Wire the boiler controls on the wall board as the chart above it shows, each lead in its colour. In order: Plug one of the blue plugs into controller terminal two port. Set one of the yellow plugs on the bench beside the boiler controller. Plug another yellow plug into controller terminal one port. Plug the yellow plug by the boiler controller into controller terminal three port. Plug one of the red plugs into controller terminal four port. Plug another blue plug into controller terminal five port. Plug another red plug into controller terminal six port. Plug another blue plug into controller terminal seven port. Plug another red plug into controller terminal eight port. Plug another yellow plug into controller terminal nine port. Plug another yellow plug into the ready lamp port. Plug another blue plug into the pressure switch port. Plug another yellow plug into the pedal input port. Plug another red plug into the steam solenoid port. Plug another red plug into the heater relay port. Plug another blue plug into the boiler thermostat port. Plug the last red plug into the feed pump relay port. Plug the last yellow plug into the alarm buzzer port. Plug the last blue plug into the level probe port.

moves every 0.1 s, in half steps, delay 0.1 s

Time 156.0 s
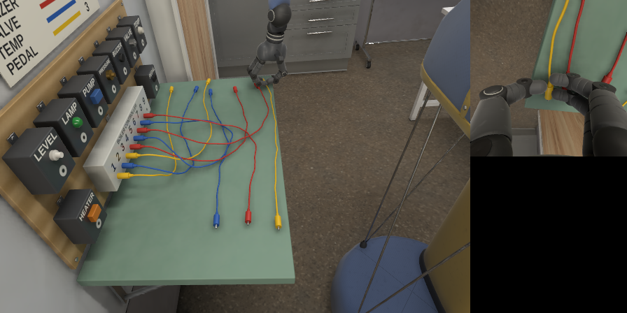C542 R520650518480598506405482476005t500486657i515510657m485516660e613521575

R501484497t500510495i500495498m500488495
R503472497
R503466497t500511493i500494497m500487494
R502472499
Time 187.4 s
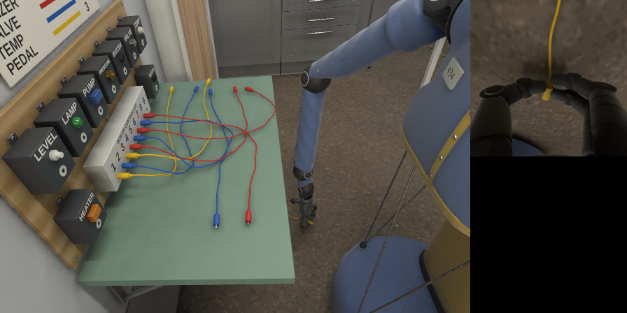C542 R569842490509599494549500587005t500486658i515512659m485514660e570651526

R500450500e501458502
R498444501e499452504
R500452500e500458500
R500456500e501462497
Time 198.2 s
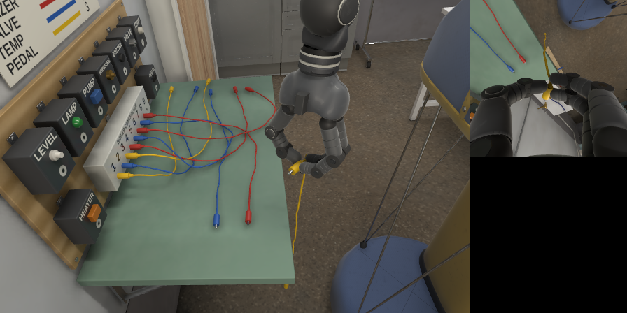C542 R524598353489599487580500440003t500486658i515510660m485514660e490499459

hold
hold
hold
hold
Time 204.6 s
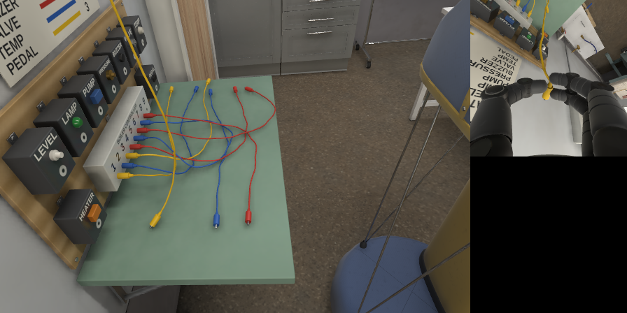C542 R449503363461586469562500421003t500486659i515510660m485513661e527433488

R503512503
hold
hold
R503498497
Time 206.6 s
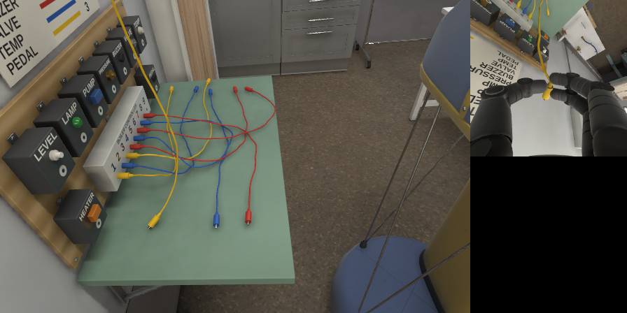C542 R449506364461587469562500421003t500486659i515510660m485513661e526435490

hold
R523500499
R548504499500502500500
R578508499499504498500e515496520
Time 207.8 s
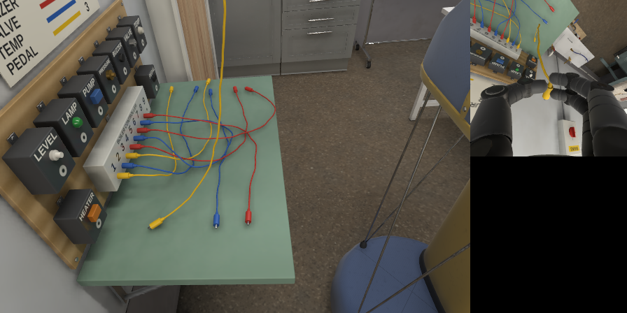C542 R494516368463588470555495417002t500487659i515510660m485513661e535432500

R530570576499508490500e512556580
R513574582499508490500e512566585
R507574582499508492500t500516489m500484491e514570586
R507574582499508492500t500515490i500489493m500485492e522572585
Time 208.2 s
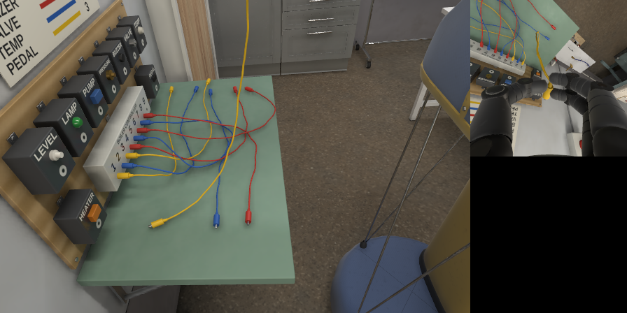C542 R500531385467590470550490414002t500487659i515510660m485514661e538442515

R507574582499508492500t500513492i500491494m500487493e528574583
R504572581500508494500t500514491i500490494m500486493e532572582
R500574582499508492500t500513492e536578581
R498574581497508492500t500514491e543580576
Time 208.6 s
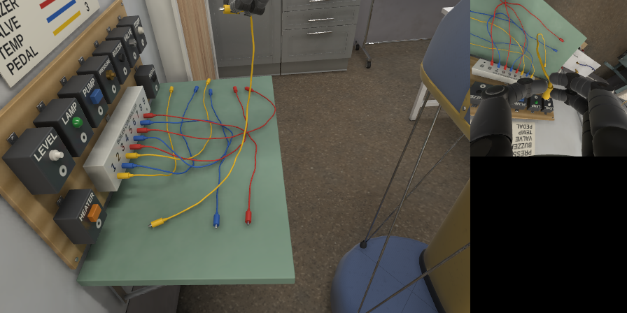C542 R501547403470591471545487412003t500487659i515510660m485514661e544456531

R495576580497508492500t500513492i500490494m500487493
R491576579500510494500
R488576578500510494500
R485576575499510492500t500514491m500486493e546574556
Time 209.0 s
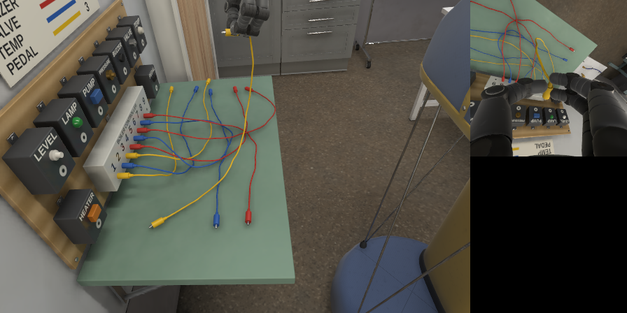C542 R499564421473592471538482409003t500487659i515510660m485514661e552473546

R484578573499510492500t500516490i500488493m500485492e549564551
R480578572497510492500t500517489i500487492m500483491e549564545
R476578572497510492500t500518488i500486492e545564540
R469580570497510492500e535558528
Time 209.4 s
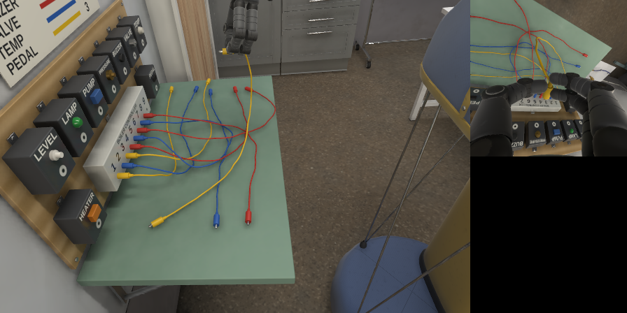C542 R495582437477593471531478407002t500487659i515510660m485514661e561487556

R460580562498510494500e523548520
R447578550498508494500
R436576536500508494500
R424572524501508496500
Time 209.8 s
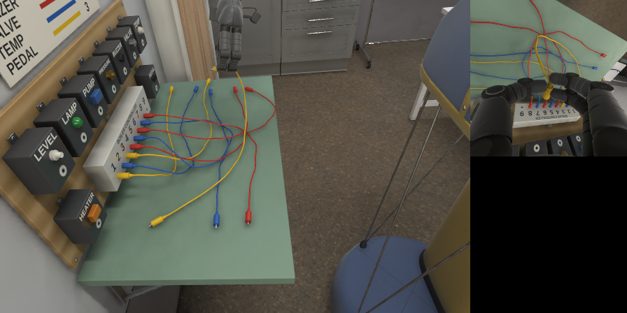C542 R485599450481593470523475406002t500487659i515510660m485514661e565497560

R416568514499506496500
R411562505499506498500e443520469
R407560500499506498500e437518464
R406554498499506498500e436522460
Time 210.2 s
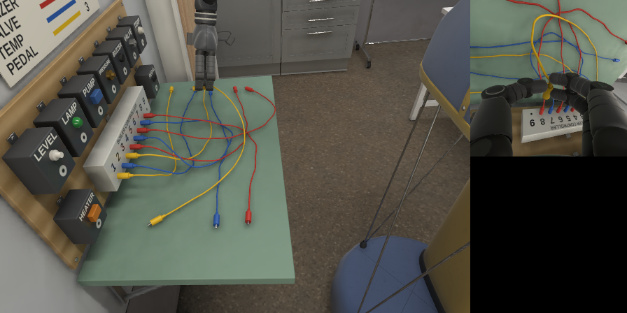C542 R467615453484594470518473405002t500487659i515510660m485514661e555503555

R408552497e437526458
R411540494500504500500e438522455
R417528492e447518461
R432516491e457512466
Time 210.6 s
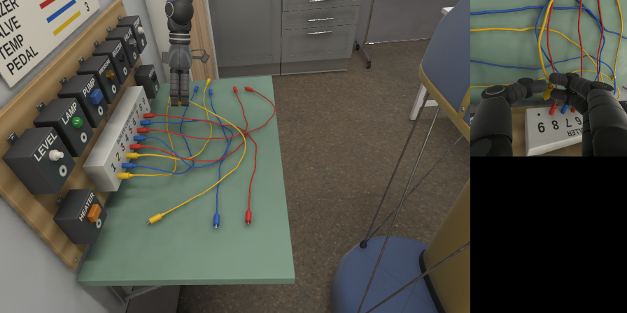C542 R448626454485594470515472405002t500487659i515510660m485514661e541507546

R449508494e468510473
R471500495e479506482
Rt500515490i500489493m500485492
R501496496t500513492i500491494m500487493
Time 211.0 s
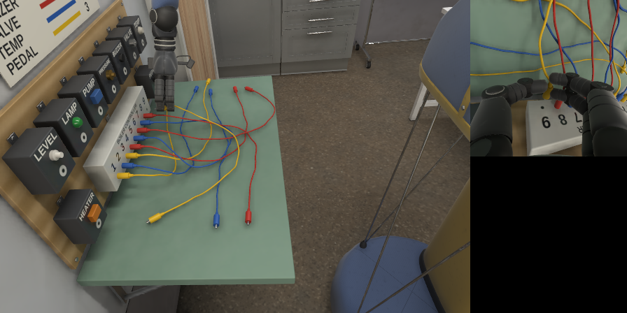C542 R438628453485594470515472405002t500487659i515510660m485513661e534508540

hold
hold
hold
hold
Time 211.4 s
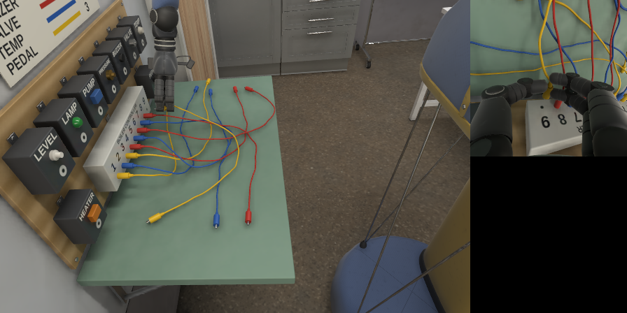C542 R438628453484594470515472405003t500487659i515510660m485514661e534508540

hold
hold
R501494497
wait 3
R489498499499502503500
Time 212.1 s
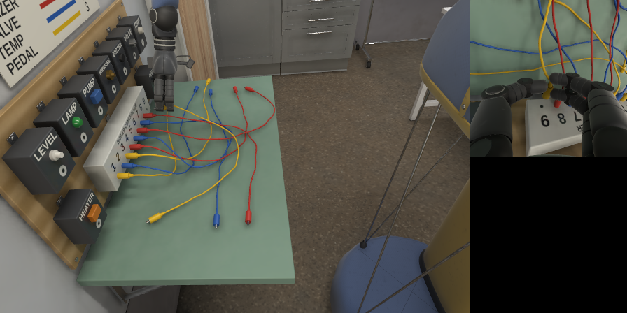C542 R438628453484594470515472405003t500487659i515510660m485514661e534508540

R475498502499504504500
R473498501499502504500
R474496498
R480496498
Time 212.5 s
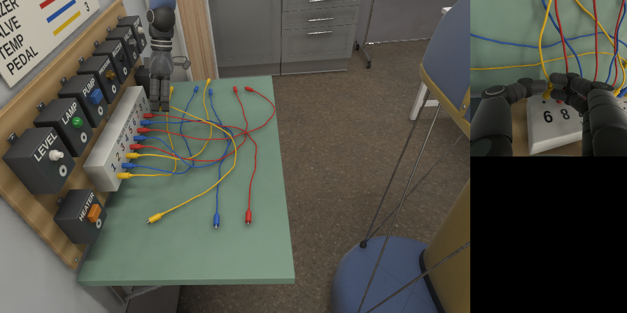C542 R434628453482594470514472405003t500487659i515510660m485514661e533509539

R483496499
R483496499501502502500t500515490i500489493m500485492
R480496498t500516489i500487492m500484491
R480496498t500518488i500486492m500483491
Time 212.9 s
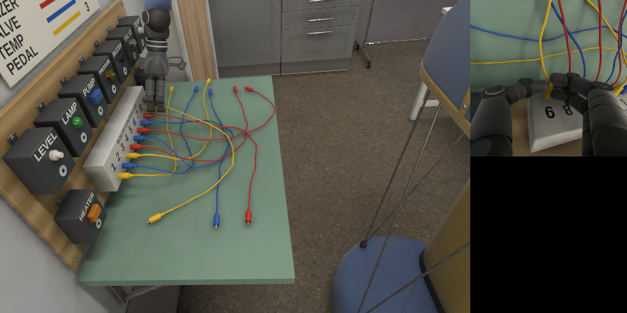C542 R431628454481593470514472405003t500487659i515510660m485514661e531509538

hold
hold
R485494499
R478494499
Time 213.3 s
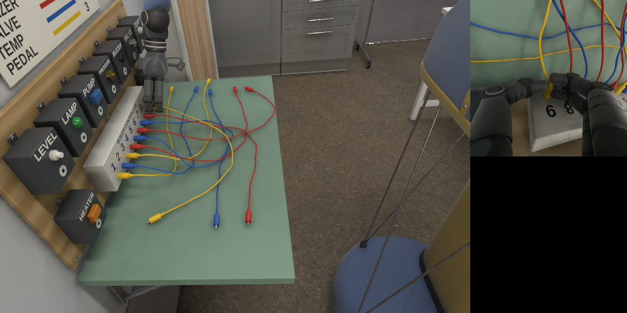C542 R430628454481593470514472405002t500487659i515510660m485513661e530510537

hold
hold
R491494497i500487492
R501494497t500511492i500492495m500488494
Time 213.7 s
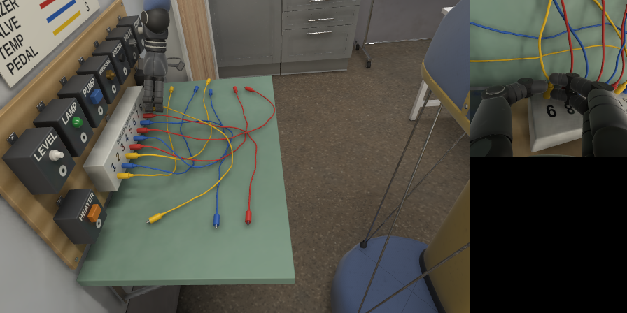C542 R429629454481593470514472405002t500487659i515510660m485514661e530510537

R502494499t500500497i500503498m500499497
Rt500492501i500510500m500507499
R500494500t500491501i500511500m500508500
R503494503t500491501i500509501m500507501
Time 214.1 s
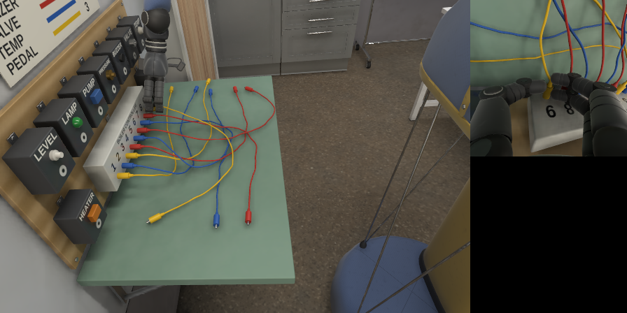C542 R429629454480593470514472405008t500484658i515514659m485515659e531510538

R516492505t500496500i500504501m500503501e506492504
R531484504t500500499i500501500e515488512
R552470504t500501500i500499500
R566460501500498500500
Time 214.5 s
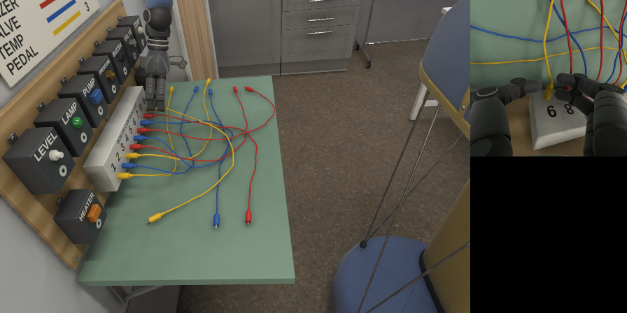C542 R432627455481593470513472405023t500477659i515522660m485521660e533508539

R568460477504496499500
R559464444506492498500
R536478412508488497500e460480463
R515492396510486499500e435482438
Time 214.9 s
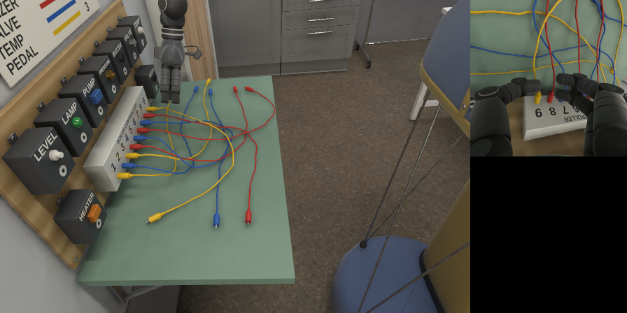C542 R445619450481594471516474405022t500477659i515521660m485522660e538505544

R507498388512486498500e424486424
R505496391510486499500e427488421
R507494390510486499500e427490415
R510496391510488499500e430490412
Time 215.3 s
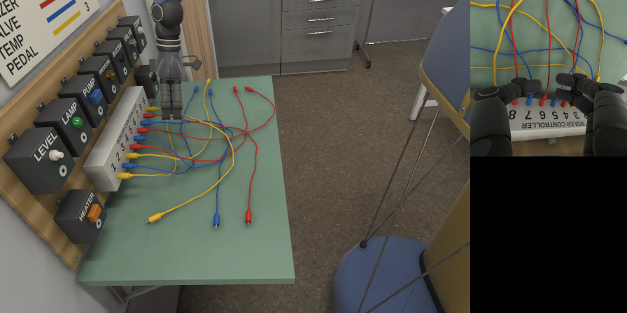C542 R447619428485596477526481405022t500477659i515521660m485522660e524501529

R507498390510488499500e433490407
R506498392510486499500e436494403
R505496391510486499500e441490402
R507498390510486499500e443494395
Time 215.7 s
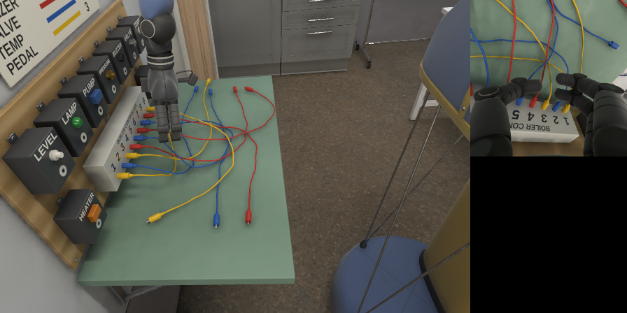C542 R448619406488598483534488407022t500477659i515521660m485522660e509498509

R507498390511486501500e448494391
R507496390511486501500e453490385
R508498392510486499500e458492381
R504500393508488499500
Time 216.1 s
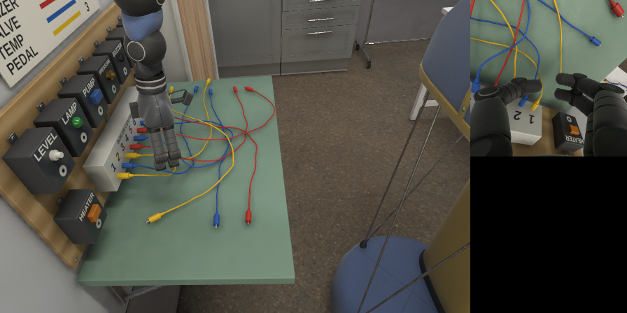C542 R449619383490599489544495410022t500477659i515521660m485522660e498495485

R490514408508490499500
R476528430506492500500
R468532462
R471528489501498502500
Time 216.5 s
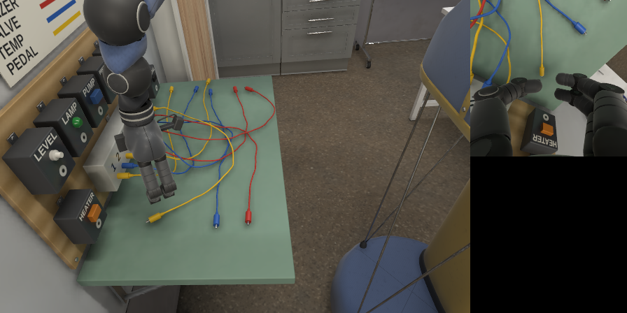C542 R447622364492600494551499414022t500477659i515521660m485522660e491496463

R484516501
hold
hold
hold
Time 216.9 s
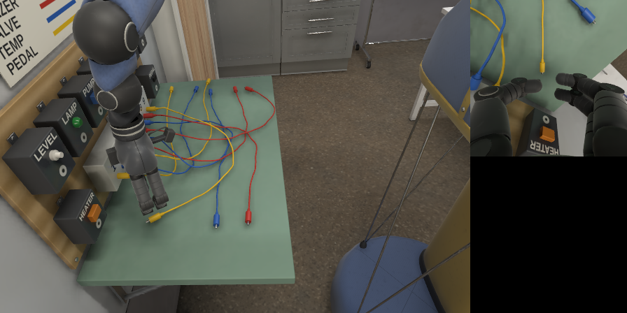C542 R443627363492599495552500414022t500477659i515521660m485522660e490500459

hold
hold
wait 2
R501512497
R501530497e496518489
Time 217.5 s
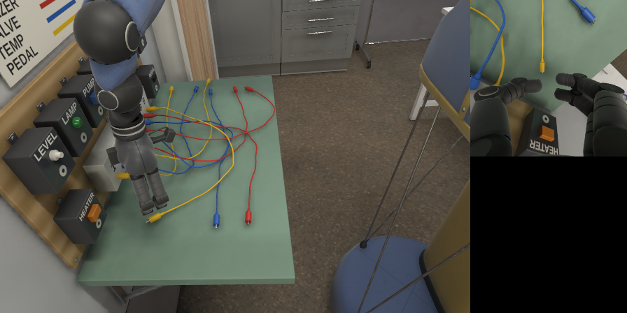C542 R443626363491599494552500414022t500477659i515521660m485522660e490499460

R501550497
R499558498
R502558506
R501548515
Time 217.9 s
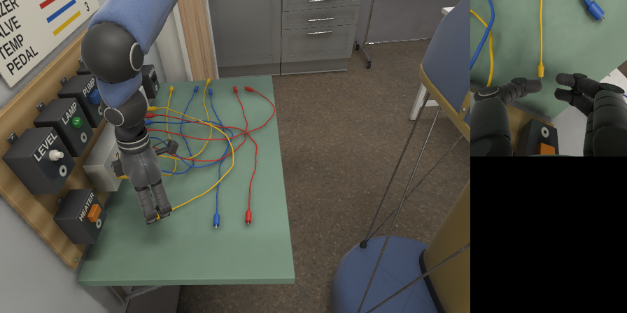C542 R443636362492599495552500414022t500477659i515521660m485522660e489505458

R503536522
R503530522
R502526518
R501526510
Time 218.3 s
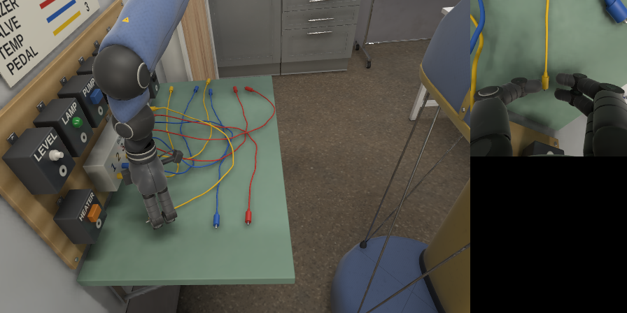C542 R443645367491599495552500414021t500477659i515521660m485522660e489511460

R503524503
R503522501e499512496
R502512499e497508497
hold
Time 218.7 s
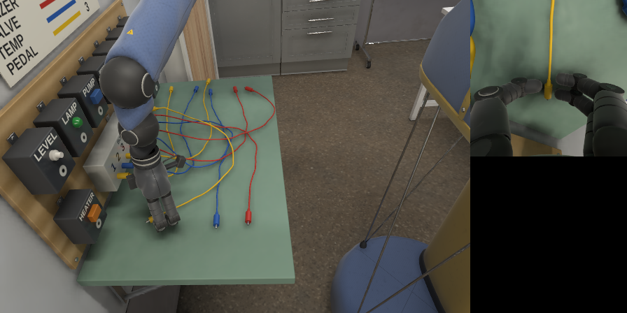C542 R443651368491599495552500414021t500477659i515521659m485522660e489514461

Rt500505500i500496501m500495500
hold
Rm500494499
Rt500503500i500497501m500494499
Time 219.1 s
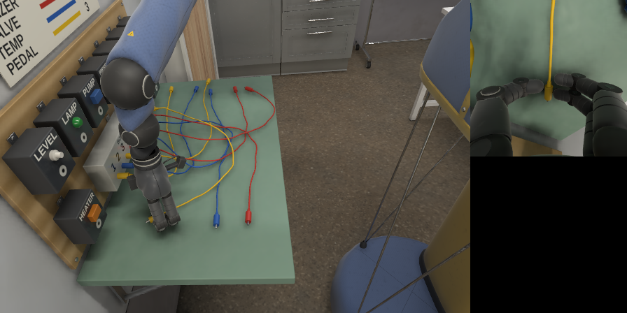C542 R443651368491599495551500414014t500481659i515517659m485518661e489514461

Rt500503500i500497501m500495500
Rt500498500i500497501m500501500
Ri500497501m500501500
Ri500496501
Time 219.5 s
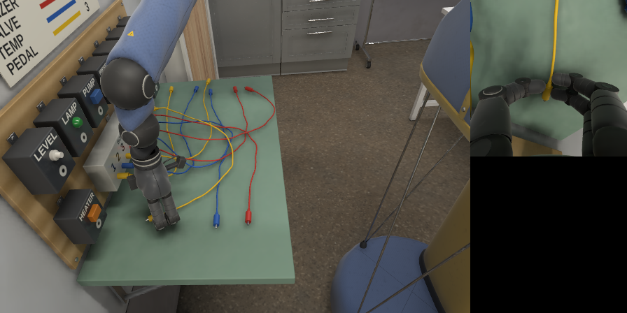C542 R443651368491599494551500414009t500483659i515514659m485515661e489514461

hold
Ri500497502
Ri500497501
Ri500496501
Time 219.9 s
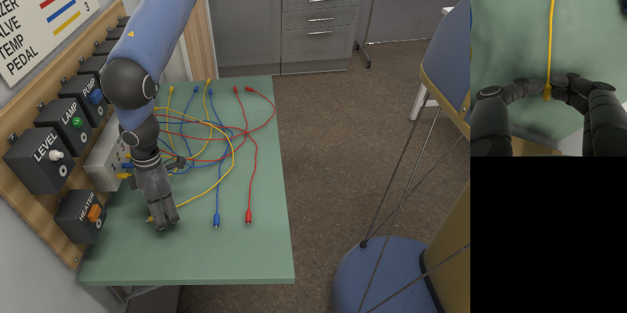C542 R443651368491599494551500414010t500481658i515510659m485515660e489514461

Ri500496501
Ri500496501
Ri500496501
Rt500503499i500500501m500498499
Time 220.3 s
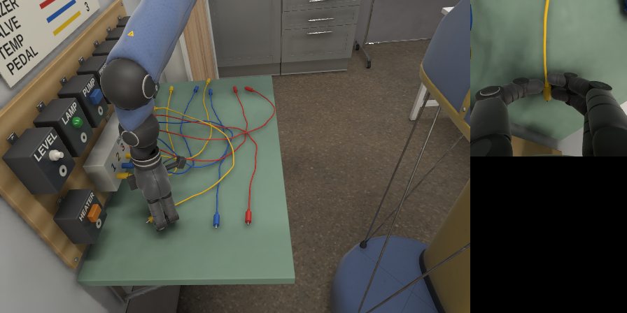C542 R443651368491599494551500414008t500480658i515506659m485515660e489514461

Rt500508497i500497498m500494497
Rt500512494i500494496m500491495
Rt500513494i500492496m500490495
Rm500490495
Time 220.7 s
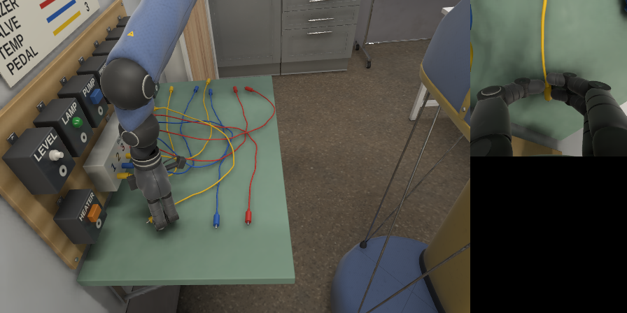C542 R443651368491599494551500414004t500483658i515505658m485515660e489514461

hold
Ri500492496m500489495
R501498497t500511494
hold
R501492497
R501478497
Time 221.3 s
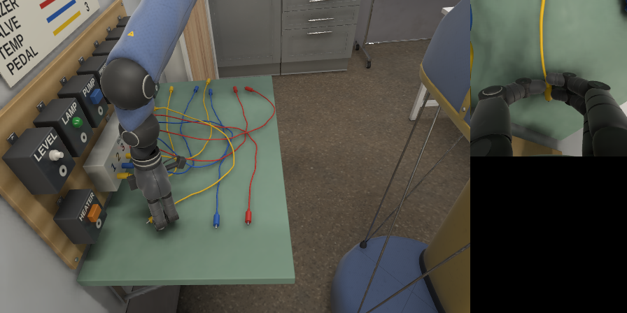C542 R443651368491599494551500414003t500484658i515505659m485515660e489514461

R502468489t500510495i500493496m500490495
R505468477t500508496i500494497m500491496
R507474470
R507478470
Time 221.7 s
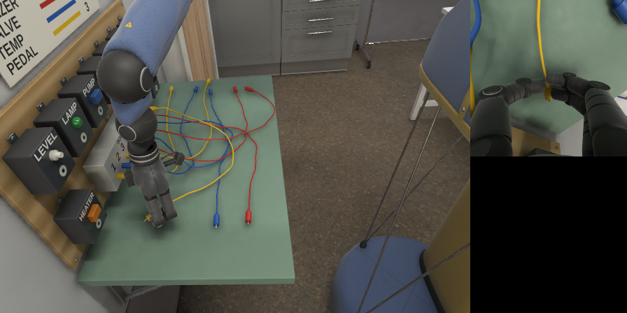C542 R443646366491599494552500414003t500484658i515505659m485515660e489511460

R505484477
hold
R503496497
hold
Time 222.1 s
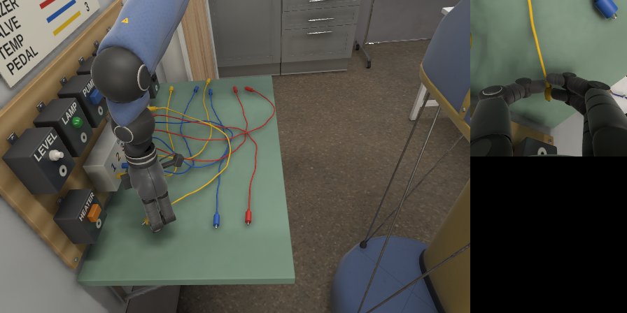C542 R444643362491599495551500414003t500484658i515505659m485515660e489510457

hold
R501478497t500511494i500492496m500488495
R502454499500504500500t500512493i500491495m500488494
R504422507500514500500e506458517
